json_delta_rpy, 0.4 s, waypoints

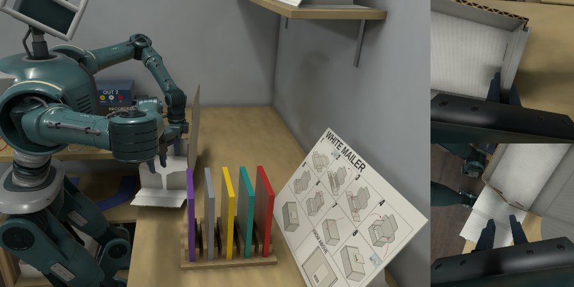R 322 -103 121, 7 21 -97, 86 49 17, 30. L 409 173 29, 1 -1 -100, 26 97 -1, 9. Base. Camera 294 -1061 664, 19 88 -44, 98 -20 2

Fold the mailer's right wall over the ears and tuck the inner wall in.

{"right": {"position": {"x": -12.8, "y": -50.8, "z": -0.2}, "rotation": {"roll": 0.5, "pitch": -6.2, "yaw": 20.1}, "grip": 0.18}, "left": {"position": {"x": -0.3, "y": -0.6, "z": -1.9}, "rotation": {"roll": -0.1, "pitch": 0.2, "yaw": 0.0}, "grip": 0.06}}
